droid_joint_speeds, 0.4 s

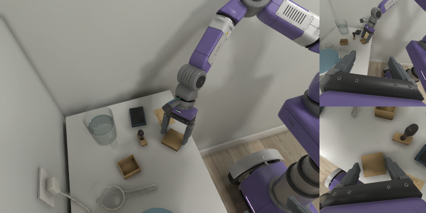R joints 43 50 40 100 121 -28 -12, 547 -216 32, 36 30 -88, 63 -77 0, 77. L joints 12 30 -6 97 47 75 47, 466 134 231, 2 -90 -43, -100 1 -6, 94. Torso joints 250. Camera 696 192 736, -15 -61 -78, -95 30 -4

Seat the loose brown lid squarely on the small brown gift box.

[-0.02, 0.05, -0.05, -0.01, -0.05, 0.05, 0.02, 0.23, 0.00, 0.00, 0.00, 0.00, 0.00, 0.00, 0.00, 0.00, 0.000]
